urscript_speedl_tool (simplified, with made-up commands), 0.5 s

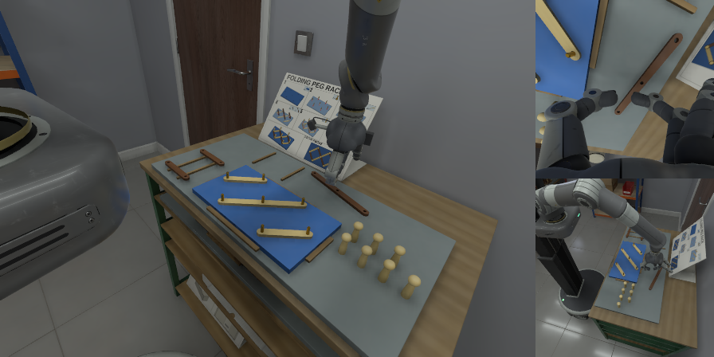R 217 392 611, 1 100 3, 48 -3 88, 20, tips 0 -23 158, 30 124 157, 0 20 160, -30 125 157. Base. Camera 493, 4 56 83, 100 -6 0

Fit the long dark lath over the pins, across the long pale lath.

speedl(in_tool([-0.011, 0.054, 0.025, 0.01, -0.03, 0.68]), a=5)
rq_move(222)
set_thumb([0.000, 0.000, 0.000])
set_index([0.000, 0.000, 0.000])
set_middle([0.000, 0.000, 0.000])
set_ring([0.000, 0.000, 0.000])
set_base([0.000, 0.000, 0.000])
